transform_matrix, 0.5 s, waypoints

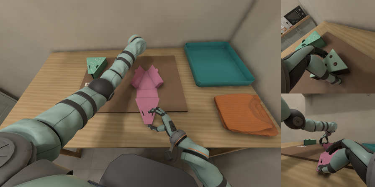R 339 55 52, 12 83 -54, 88 16 45, 46, tips 13 11 104, 18 69 105, 4 71 105. L 662 302 34, 25 5 -97, 22 -98 0, 73, tips 13 3 105, 18 -82 105, 3 -82 106. Camera 151 23 525, 53 19 -82, 28 -96 -5
right matrix: -0.467 0.876 0.121 0.339 0.526 0.165 0.835 0.055 0.711 0.453 -0.537 0.052; gripper: 0.046; thumb: 0.013 0.011 0.104; index: 0.018 0.069 0.105; middle: 0.004 0.071 0.105
left matrix: 0.943 0.222 0.250 0.662 0.215 -0.975 0.054 0.302 0.256 0.003 -0.967 0.034; gripper: 0.073; thumb: 0.013 0.003 0.105; index: 0.018 -0.082 0.105; middle: 0.003 -0.082 0.106

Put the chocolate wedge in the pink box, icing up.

right matrix: -0.467 0.876 0.121 0.339 0.526 0.165 0.834 0.055 0.711 0.453 -0.538 0.052; gripper: 0.050; thumb: 0.013 0.008 0.104; index: 0.018 0.071 0.105
left matrix: 0.943 0.221 0.250 0.662 0.215 -0.975 0.054 0.302 0.255 0.003 -0.967 0.034; gripper: 0.061; thumb: 0.013 -0.003 0.105; index: 0.018 -0.075 0.105; middle: 0.003 -0.076 0.106
